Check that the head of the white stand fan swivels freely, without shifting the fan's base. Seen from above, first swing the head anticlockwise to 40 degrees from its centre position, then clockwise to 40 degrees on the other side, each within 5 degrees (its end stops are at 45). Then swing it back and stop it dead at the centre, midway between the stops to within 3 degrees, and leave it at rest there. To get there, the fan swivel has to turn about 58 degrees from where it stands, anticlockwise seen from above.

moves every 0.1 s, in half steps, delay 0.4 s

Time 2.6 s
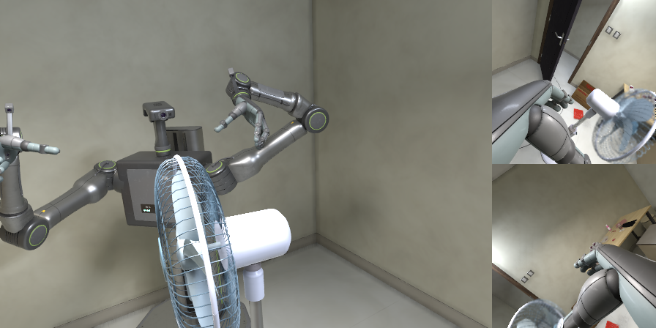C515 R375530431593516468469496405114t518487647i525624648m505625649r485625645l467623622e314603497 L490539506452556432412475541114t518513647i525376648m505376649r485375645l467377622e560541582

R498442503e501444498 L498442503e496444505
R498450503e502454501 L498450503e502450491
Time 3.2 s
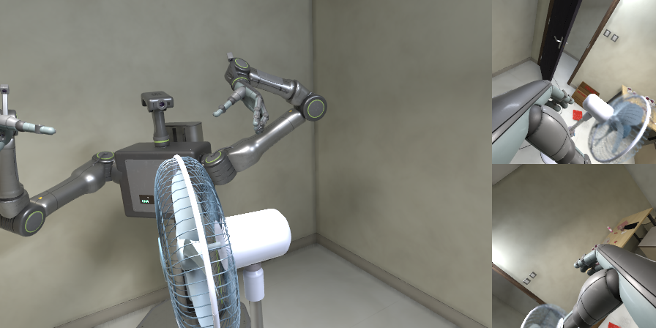C515 R375517431593516468469496405114t518487647i525624648m505625649r485625645l467623622e313590497 L490526506452556432412475541114t518513647i525376648m505376649r485375645l467377622e559529585

hold
hold
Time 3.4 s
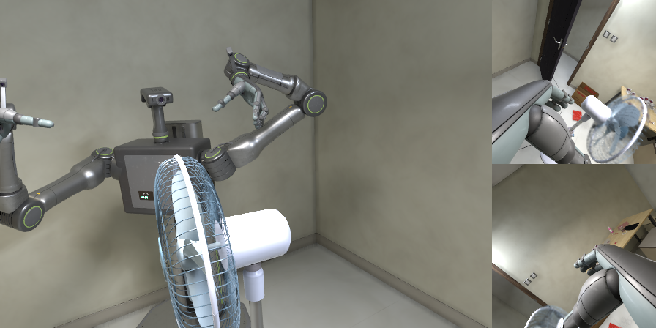C515 R375513431593516468469496405114t518487647i525624648m505625649r485625645l467623622e313586497 L490522506452556432412475541114t518513647i525376648m505376649r485375645l467377622e559525585

R498496503
hold
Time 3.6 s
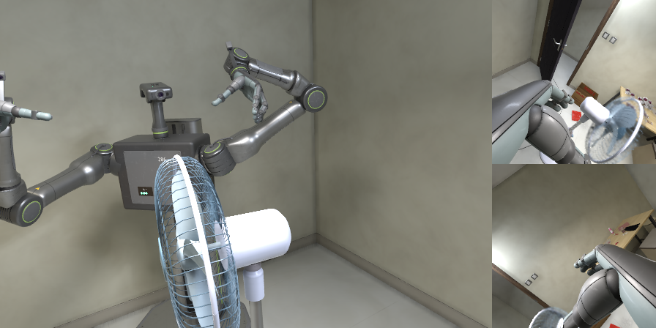C515 R375509431593516468469496405114t518487647i525624648m505625649r485625645l467623622e313582497 L490518506452556432412475542114t518513647i525376648m505376649r485375645l467377622e560520584

L498496506
hold
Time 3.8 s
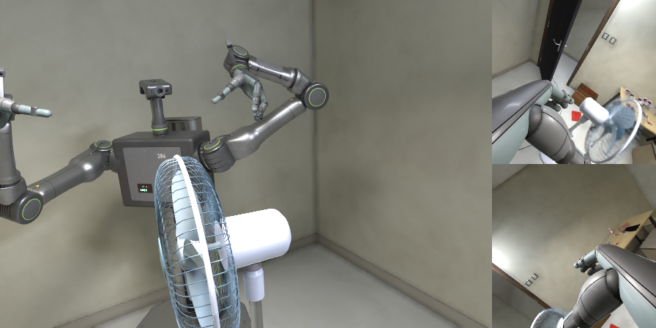C515 R375508431593517468469496405114t518487647i525624648m505625649r485625645l467623622e314581497 L490516506452556432412475541114t518513647i525376648m505376649r485375645l467377622e561519582

L497496500503500502500
L493496492507500508500
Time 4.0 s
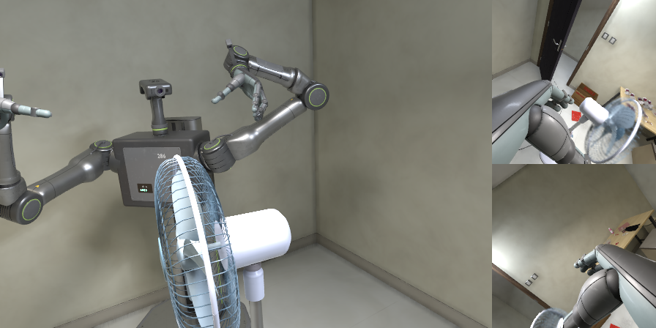C515 R376508431593517468469496405114t518487647i525624648m505625649r485625645l467623622e314581497 L490517505452556432412475541114t518513647i525376648m505376649r485375645l467377622e561519582

L487494482515500517500
L480492471521500525500
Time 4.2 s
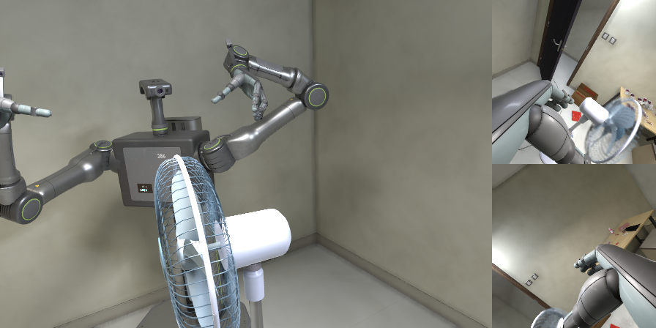C515 R375508431593516468469496405114t518487647i525624648m505625649r485625645l467623622e314581497 L490516506452556432412475541114t518513647i525376648m505376649r485375645l467377622e561519582

L474490462528498532500
L472490458530498536500
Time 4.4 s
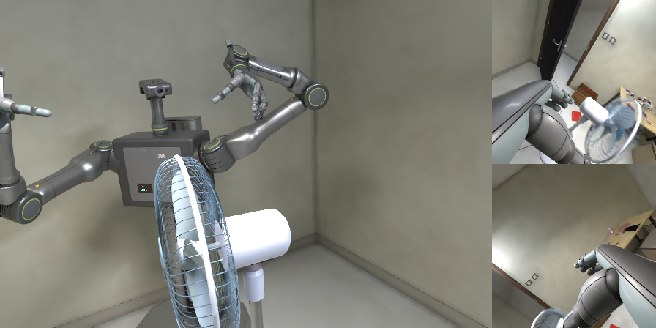C515 R375508431593516468469496405114t518487647i525624648m505625649r485625645l467623622e314581497 L490516506452556432412475541114t518513647i525376648m505376649r485375645l467377622e560519582

L471492456531496538500
L472492455528496538500
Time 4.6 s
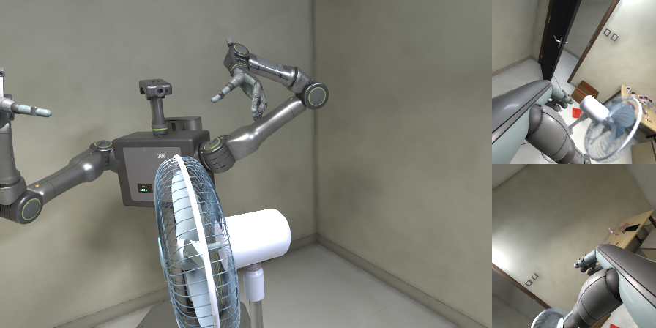C515 R375508431593516468469496405114t518487647i525624648m505625649r485625645l467623622e314581497 L489516504450556434414470541114t518513647i525376648m505376649r485375645l467377622e560518581

L472494455528496538500
L472494455528494538500
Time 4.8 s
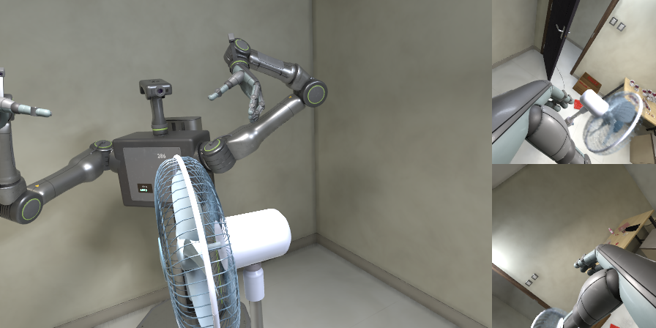C515 R375508431593516468469496405114t518487647i525624648m505625649r485625645l467623622e314581497 L487516501445557439417460538114t518513647i525376648m505376649r485375645l467377622e558515581

L472494452528494538500
L472494452528494538500
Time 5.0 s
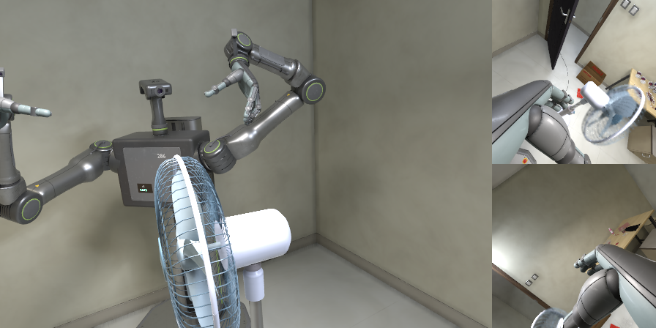C515 R375508431593516468469496405114t518487647i525624648m505625649r485625645l467623622e314581497 L485515497439556444422447532114t518513647i525376648m505376649r485375645l467377622e556511579

L472496452528494538500
L472498452528492538500
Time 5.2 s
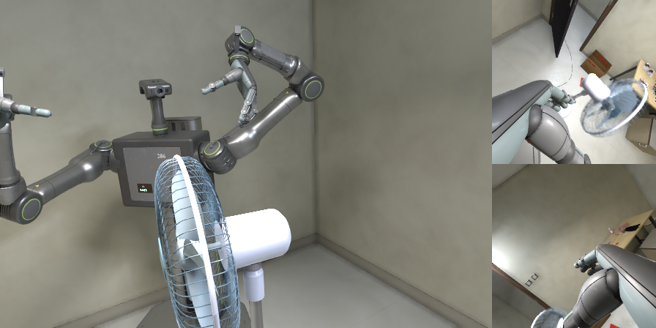C515 R375508431593516468469496405114t518487647i525624648m505625649r485625645l467623622e314581497 L482515493434553447428436526114t518513647i525376648m505375649r485375645l467377622e555508577

L472498452527492540500
L472498452527490540500
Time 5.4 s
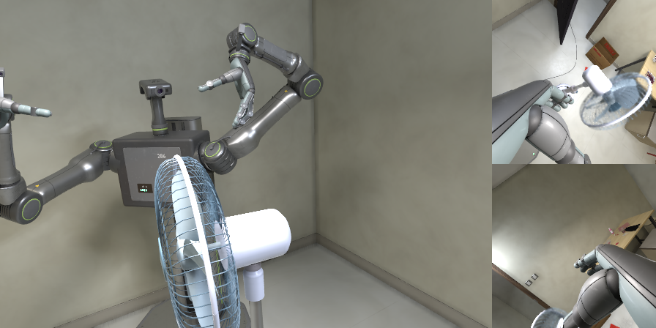C515 R376508431593516468469496405114t518487647i525624648m505625649r485625645l467623622e314581497 L480514489429550451435426519114t518513647i525376648m505375649r485375645l467377622e553506575

L472498452527490540500
L472498452526490538500
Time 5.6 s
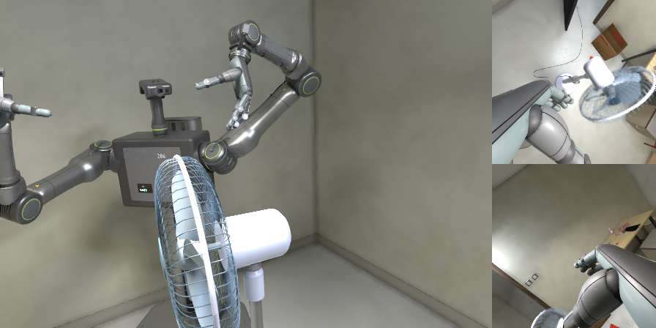C515 R375508431593516468469496405114t518487647i525624648m505625649r485625645l467623622e314581497 L477514485424546454444418511114t518513647i525376648m505375649r485375645l467377622e551503572

L472496452526490538500
L472496452526490538500
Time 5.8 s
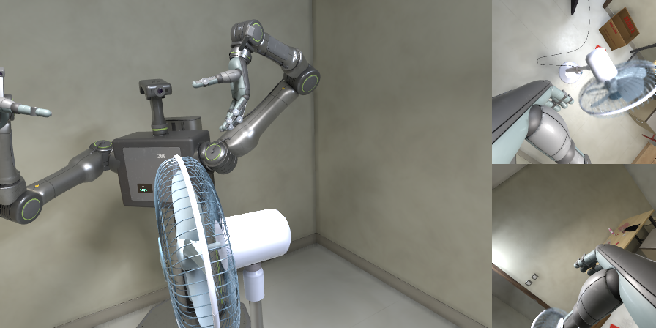C515 R375508431593516468469496405114t518487647i525624648m505625649r485625645l467623622e314581497 L475514480420540455454411502114t518513647i525376648m505375649r485375645l467377622e549501569

L472498452524490540500
L473498453524488540500
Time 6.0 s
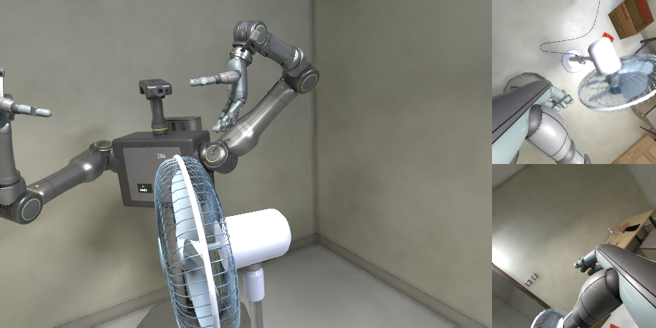C515 R375508431593516468469496405114t518487647i525624648m505625649r485625645l467623622e314581497 L472513476417534456465407494114t518513647i525376648m505375649r485375645l467377622e548499566

L473498453524488540500
L475498454524488540500
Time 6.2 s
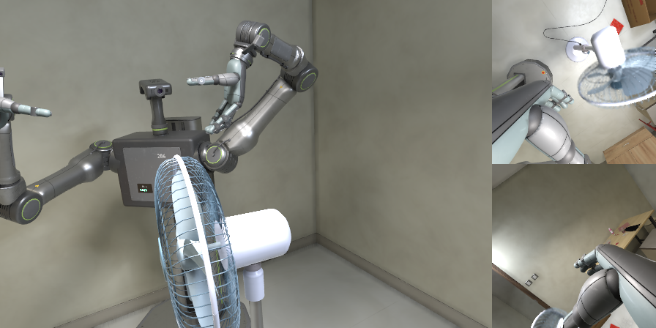C515 R375508431593516468469496405114t518487647i525624648m505625649r485625645l467623622e314581497 L470513471415528456476404485114t518513647i525376648m505375649r485375645l467377622e546498563

L475498454524488540500
L477500456524488540500
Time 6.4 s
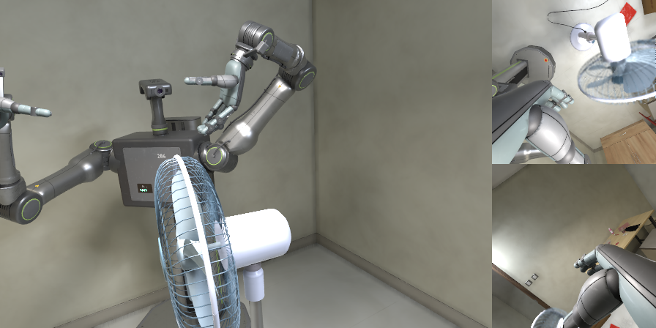C515 R375508431593516468469496405114t518487647i525624648m505625649r485625645l467623622e314581497 L467513467413522456487403477114t518513647i525376648m505375649r485375645l467377622e544496560

L478500457524486540500
L478500460524486540500
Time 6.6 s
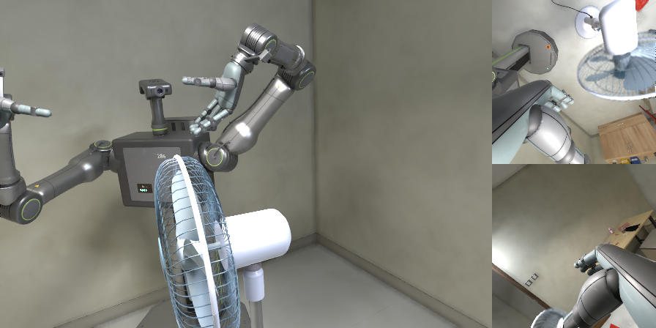C515 R375508431593516468469496405114t518487647i525624648m505625649r485625645l467623622e314581497 L465512462413515454500405470114t518513647i525376648m505375649r485375645l467377622e543496556

L480498461524486540500
L482500462523486539500
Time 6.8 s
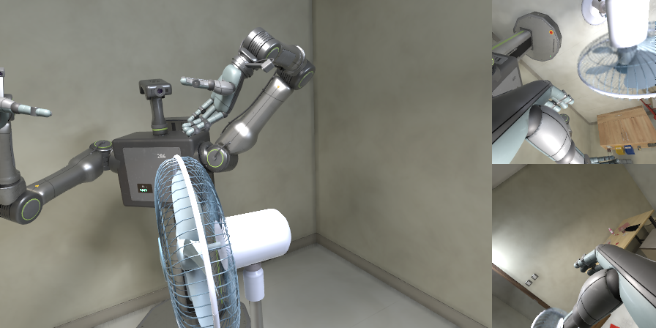C515 R375508431593516468469496405114t518487647i525624648m505625649r485625645l467623622e314581497 L463512458413508451512408463114t518513647i525376648m505375649r485375645l467377622e542495553

L483500463523484539500
L485500465523484539500
